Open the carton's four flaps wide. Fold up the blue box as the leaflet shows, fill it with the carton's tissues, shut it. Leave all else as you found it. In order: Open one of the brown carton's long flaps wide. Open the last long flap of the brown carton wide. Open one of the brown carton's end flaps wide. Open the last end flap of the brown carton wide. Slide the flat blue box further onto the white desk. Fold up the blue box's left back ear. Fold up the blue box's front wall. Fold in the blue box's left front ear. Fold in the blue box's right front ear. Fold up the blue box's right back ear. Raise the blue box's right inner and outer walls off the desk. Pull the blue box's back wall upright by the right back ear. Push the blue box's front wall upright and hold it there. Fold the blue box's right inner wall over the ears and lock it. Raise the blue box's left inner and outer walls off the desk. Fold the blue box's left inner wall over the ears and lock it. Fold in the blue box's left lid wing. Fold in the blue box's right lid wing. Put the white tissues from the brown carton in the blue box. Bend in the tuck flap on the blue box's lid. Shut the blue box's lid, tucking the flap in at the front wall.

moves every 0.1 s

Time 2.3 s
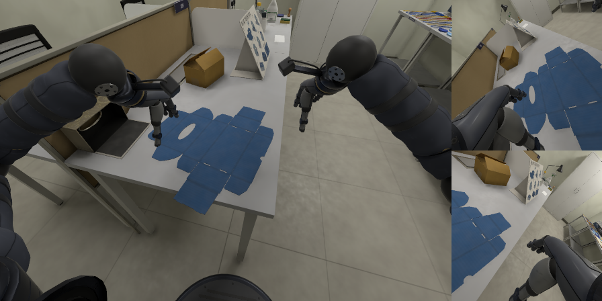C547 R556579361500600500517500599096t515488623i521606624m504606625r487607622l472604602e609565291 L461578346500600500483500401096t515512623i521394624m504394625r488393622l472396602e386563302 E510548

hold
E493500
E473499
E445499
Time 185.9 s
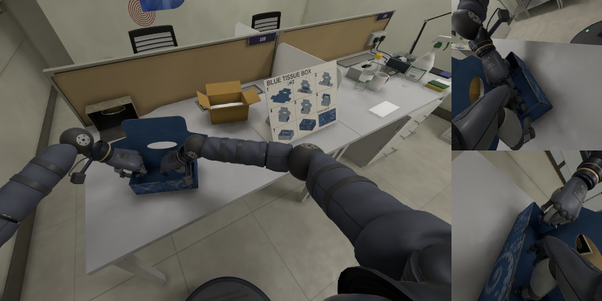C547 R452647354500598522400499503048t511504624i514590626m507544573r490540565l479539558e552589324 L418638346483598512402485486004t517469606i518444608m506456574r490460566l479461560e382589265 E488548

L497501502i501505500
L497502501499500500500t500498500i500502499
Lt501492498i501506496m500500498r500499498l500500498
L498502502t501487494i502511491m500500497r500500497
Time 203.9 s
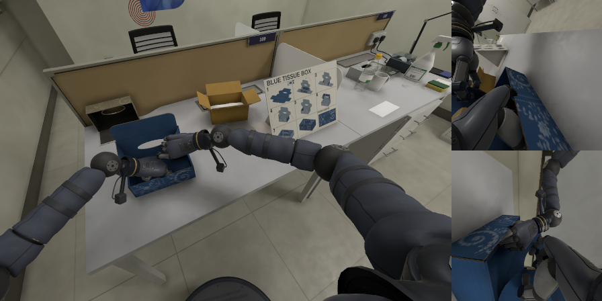C547 R451620362441556558423482439021t513523604i516578608m507540573r490540566l478539560e569588323 L438647351491595531405501469054t509501624i512407625m506456567r490460560l479460554e387601259 E488548

R517502481t497500500m500501500 Lt506495501i503503501m500500499r500498499l500500499
R522501486t500497501m499503502r501500500 Lt506496501m500500502r500499501l500500501
R525501492t504495502r500501501 L499515497497501501500t506497501i503502501m500500503r500500502l500500502
R526502497t505495502e525498492 Lt506498501m500500504r500501503l500501502
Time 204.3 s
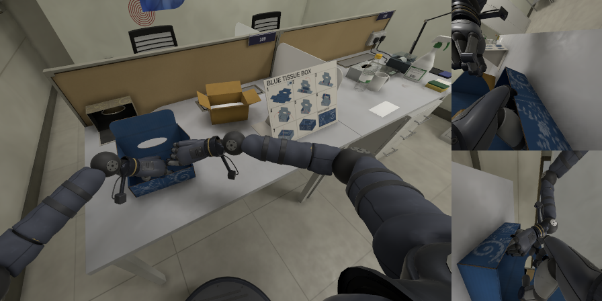C547 R461620356441556558423482439026t514519606i516578608m506543574r491539565l478539560e580588320 L438647351491595531405501469054t509500624i511407625m506456568r490459561l479460555e387601259 E488548

R525501504r499501501 Ll500501502
R520501508 Li504501501m500500502r500500502
R511502506 Lm500500502r500500502l501500502
hold
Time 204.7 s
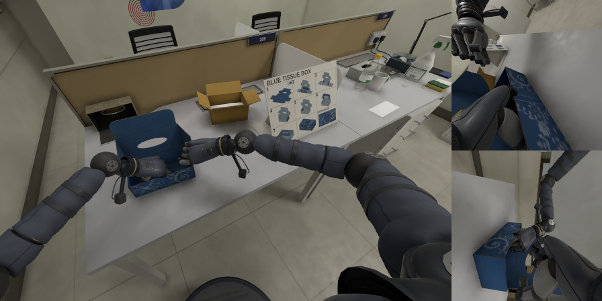C547 R468620358440556558423482439028t516517607i516578608m506543574r490540566l478539560e587588317 L438647351491595531405501469054t509500624i511407625m506456571r490460563l479461557e387601259 E488548

R499501502
Lm500500501r500500501
R497502504500497499500 L499516497t506499501
R490502512500490499500 L499518497l500500501
R483502520500484500500 L499519497t506498501
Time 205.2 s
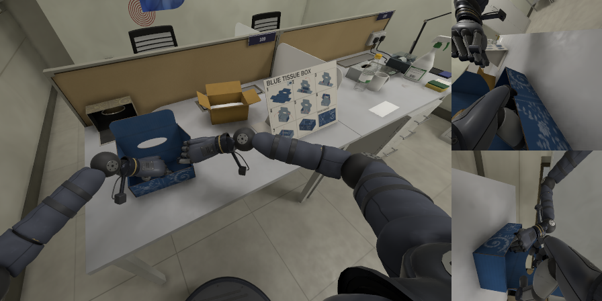C547 R466620360437556554427482434028t516517607i516578608m506543574r490540566l478539560e583590317 L438647351491594531405501469054t509500624i511407625m506456573r491460565l479461558e387601260 E488548

R480502523500481500500 Lt506496501i504503501
R479501519500483500500 Lt506495501i504504501m500500498r499500499l500500498
R477501507499491500500 Lm500500497r499500497
R475501497 Ll500500498
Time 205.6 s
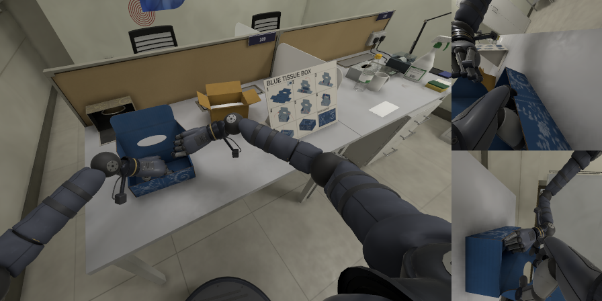C547 R457620365427556538444482419028t517517607i516578608m506543574r490540566l478539560e566593321 L438647351491594532405501469054t509501624i512407625m506456571r490460563l479461557e387601259 E488548

R474502496t499499500e482498504 Lt506496501i504503501
R473502502500500500500e479496504 Lt506497501i504502501
R474502508 Lm500500501
R477502512 Lr500500501
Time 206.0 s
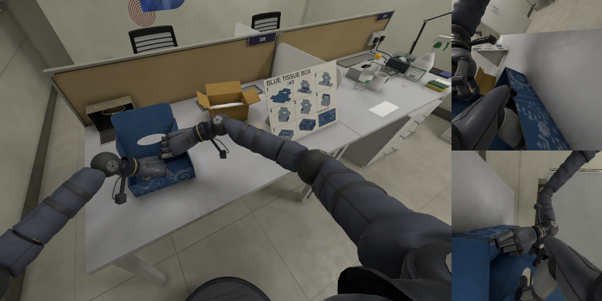C547 R447620364427556538444482419029t516517607i516578608m506543574r490540566l478539560e557592322 L438647351491594532405501469054t509500624i511407625m506456570r490460562l478461556e387601260 E488548

R481502516 Lt506498501i503501501m500500502l500500501
R484502520t499499500 Lr500500502
R486501526
R488501527t498498500 Lt506496501i504503501
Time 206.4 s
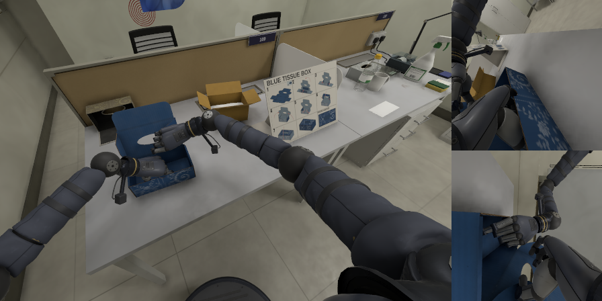C547 R440621372426556538444481419027t518518607i516578608m506543574r490540566l478539560e544589323 L438647351491594532405501469054t509500624i511407625m506456572r490460564l478461557e387601260 E488548

R492500520t497497500 Lt506493501i504507501m500500498r500499499l501500499
R499501508t496496500 Lt506492501m500500497r500500497l501499498
R506503490 Lt506493501m500500497r500500497
R513504479e538512500 Lt506494501i504505501m500500497r500500497l500499498
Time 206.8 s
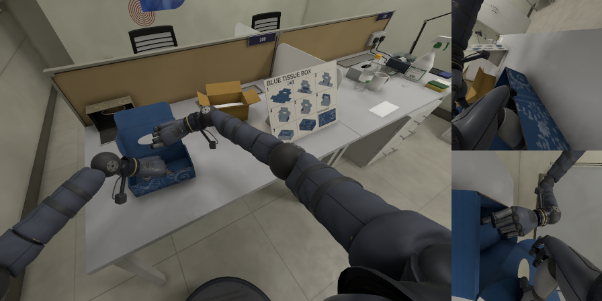C547 R439620374427556539444482419030t514515607i516578608m506543574r490540566l478539560e542588323 L438647351491594532405501469054t509500624i511407625m506456569r490460561l479460556e388601260 E488548

R516503477 Lt506495501i503504501r500499498
R518503481t501500500 Lt506496501i503503501m500500501r500499500
R521502486 Lt506497501i503502501r500500501l501501501
R524502492t502501500 Lm500500503r500500502l501501502
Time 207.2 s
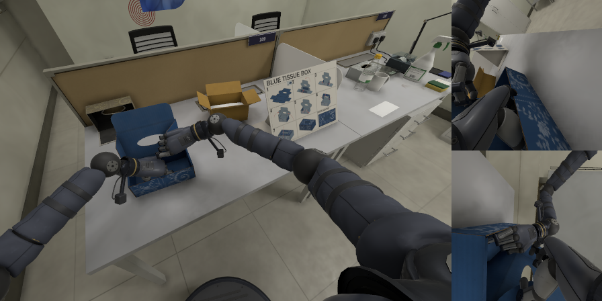C547 R447620364427556539443482420030t515515607i516578608m506543574r490540566l478539560e558592322 L438647351491594532405501469054t509500623i511407625m506456569r490459561l478460555e387601260 E488548

R526502500 Lt506498501i503501501r500500502
R526502507 Lm500500502r500500502l500500502
R523502512e515497500 Lm500500502r500500502
R518502514
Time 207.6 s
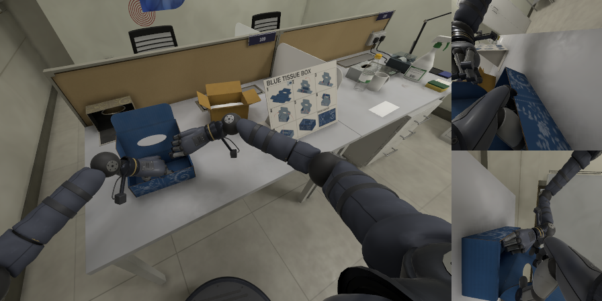C547 R458620365427556539444482419029t516516607i516578608m506543574r490540566l478539560e567592321 L438647351491594532405501469054t509500623i511407625m506456571r490459563l479460557e387601259 E488548

R509502510 Ll500500501
Lm500500501r500500501
hold
hold
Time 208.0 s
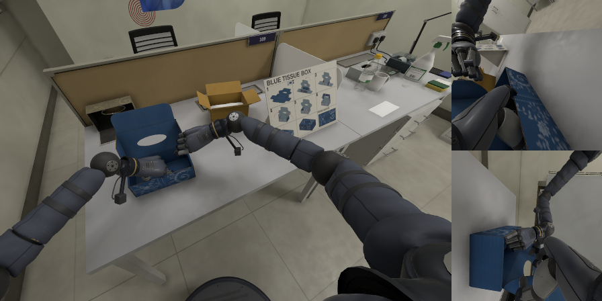C547 R461620367426556538444482419029t516516607i516578608m506543574r490540566l478539560e568592321 L438647351491594532405501469054t509500623i511407625m506456573r490459565l478460558e387601259 E488548

R500500497497501495500t499495505i499506507 L499515497t506499501
R500498491494502489500t500491513i499513518 L500511495t506500501i503499500m500500501l501501501
R501496488492502486500t497483516i499515516 L501505494t506502501i503497500r500501501
R502495487491503485500t498486511 L501497493t506504500i503496500m500500501
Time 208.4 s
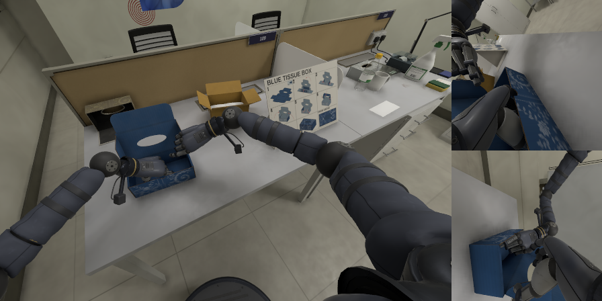C547 R462619362437570534439484422051t514502623i515594625m506543574r490540566l478539560e570586323 L438647349490595530405500469056t511501624i512404625m506456574r490460565l479461559e387600258 E488548

R506493489490507486500t501492504i500505501 L502489493t506504501r500500501e494492500
R509491493491511488500t501497501 L502482495t503502500i502499500
R512490496491513489500 L502480495t501500500
R512491497491513490500 L502479495
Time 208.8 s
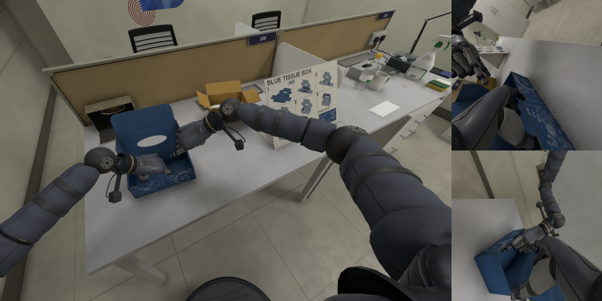C547 R467616359457584533425486436058t515497625i515597626m506543574r490540566l478539560e573576326 L439640347490595529405499470059t515504624i515403625m506456574r490460566l479461559e385597258 E488548

R512492497492513490500e509474505 L502480496
R512492498492513489500 L502481496
R514491501491514491500 L502481495
R516491503491515493500 L501480494
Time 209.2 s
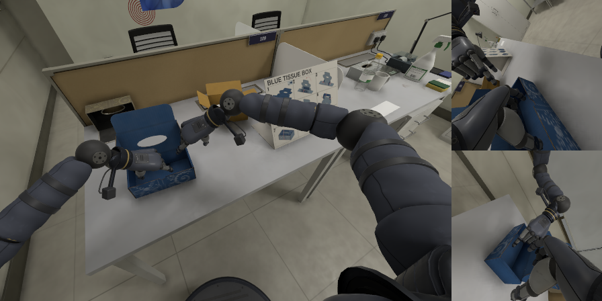C547 R473613359475593528412491454058t515496625i515597626m506543574r490540566l478539560e577566328 L440631344490595529405499470059t515504624i515403625m506456574r490460566l479461559e383594258 E488548

R518491507491516497500 L500481494500500499500
R520491511492517499500 L497482492500499499500
R521492512492517501500 L494485490500498498500
R521491513493517501500 L491487488500498497500
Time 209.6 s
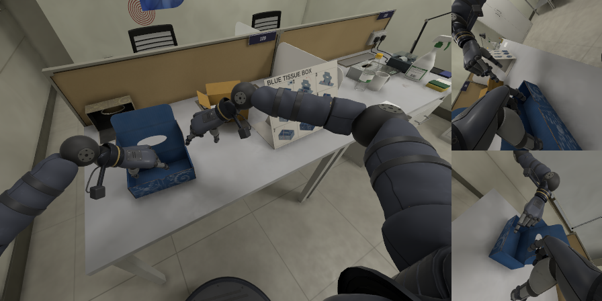C547 R482609363483596522403487479058t515496625i515597626m506543574r490540566l478539560e583562326 L438624341492595529405502468059t515504624i515403625m506456574r490460566l479461559e380591256 E488548

R521492513493517501500 L488490487500498497500
R521492512492517501500e517489494 L487493486500498497500
R522492511493518501500 L486494486500497497500
R523492509494518501500 L486495486500497497500
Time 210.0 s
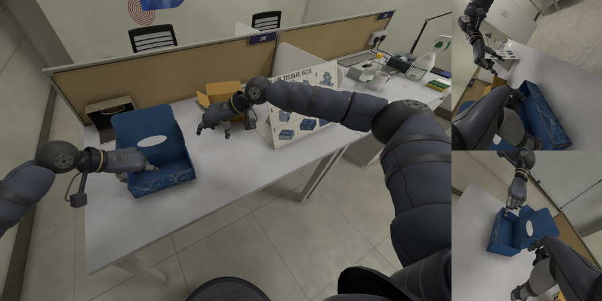C547 R492606368486598516401485506058t515496625i515597626m506543574r490540566l478539560e590558324 L433620335495596529407506464059t515504624i515403625m506456574r490460566l479461559e375589248 E488548

R524494505496518502500 L486494486500497497500
R526495503497518501500 L486495486500497497500
R526495500498519501500 L486494486500497496500
R526496499498519501500 L485494486500498496500
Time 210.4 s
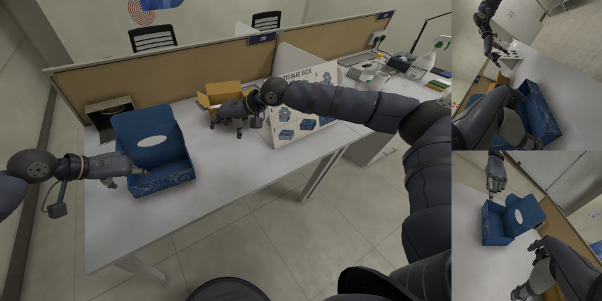C547 R503603369488598515407484534058t515496625i515597626m506543574r490540566l478539560e600555319 L426618329499596529409511460059t515504624i515403625m506456574r490460566l479461559e371584239 E488548

R525496499498519501500 L486495486500498497500
R525496499498519500500 L486495486500497497500
R526495499498519500500 L486495486500497497500
R526495499498519501500 L486494486500497497500
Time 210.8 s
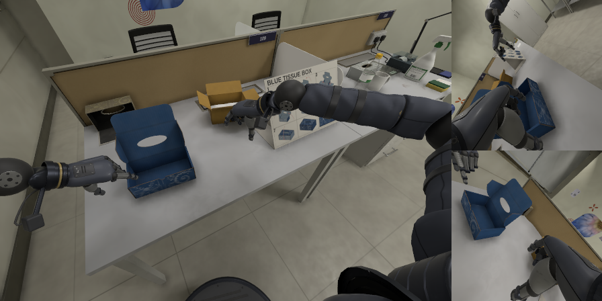C547 R514601369492598515420484559058t515496625i515597626m506543574r490540566l478539560e608553313 L421615323502596529411515457059t515504624i515403625m506456574r490460566l479461559e367578229 E488548

R526496499499519501500 L486494486500497497500
R526497499498519500500e513496488 L485495486500497497500
R526496499498519500500 L485495487500497496500
R526495499498518500500 L486495486500498496500
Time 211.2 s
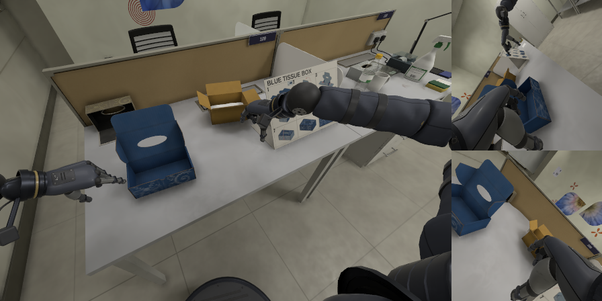C547 R525600368495599515440485579058t515496625i515597626m506543574r490540566l478539560e614552307 L414613317506595530414520453059t515504624i515403625m506456574r490460566l479461559e365569220 E488548

R526496499498518501500 L486495486500498497500
R526496499498519501500 L486494486500497497500
R526496499499519500500 L486494486500497497500
R525495499499519500500 L486494486500497497500
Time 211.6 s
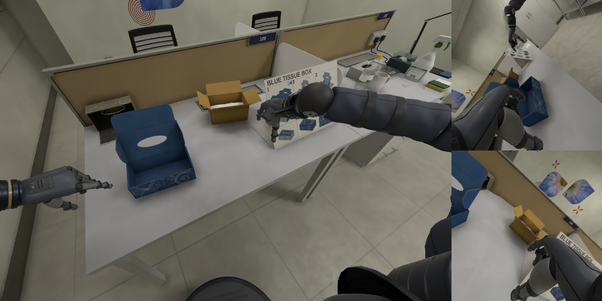C547 R536598368497599514465486592058t515496625i515597626m506543574r490540566l478539560e619552302 L408611311508595530417524450059t515504624i515403625m506456574r490460566l479461559e363554213 E488548

R525495499498519500500 L486495486500497497500
R526496500498519500500 L486495487500498497500
R526496500498518501500 L487495489500498497500
R526495499498518501500 L489495490500498497500
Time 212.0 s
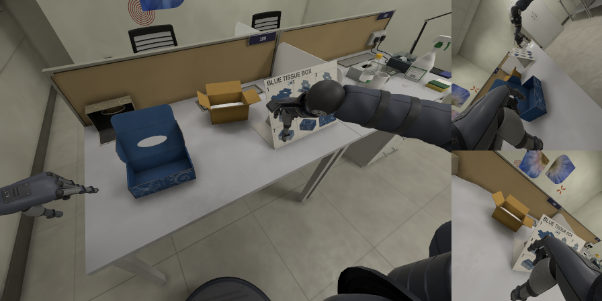C547 R548596368499599511492489599058t515496625i515597626m506543574r490540566l478539560e621552299 L403608306511594531420527447059t515504624i515403625m506456574r490460566l479461559e365540209 E488548

R525495499498518500500 L491496490500498497500
R524496499498518500500e503495496 L492497491500498498500e503494495
R520497500499515500500 L493498493e503497492
R514498500499511500500 L495498495500499499500e502500493
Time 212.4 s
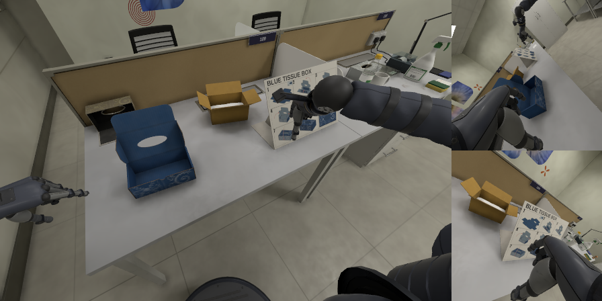C547 R557594367501600509516491598058t515496625i515597626m506543574r490540566l478539560e623550297 L400607302513594532422529445059t515504624i515403625m506456574r490460566l479461559e366535205 E488548

R508499500 L498499497
hold
hold
hold
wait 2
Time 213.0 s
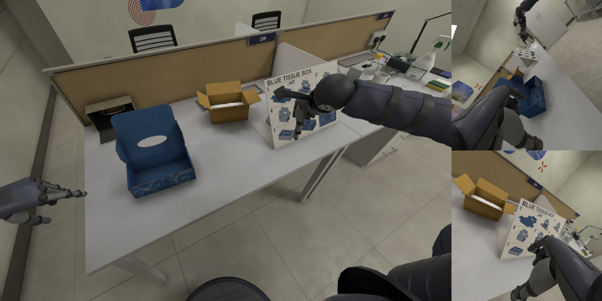C547 R559594367502600509518491598058t515496625i515597626m506543574r490540566l478539560e623551296 L399607302514594531422530444059t515504624i515403625m506456574r490460566l479461559e367536204 E488548

R500500499 L500499499
R500499498 L501498498
R501498498 L501498497
hold
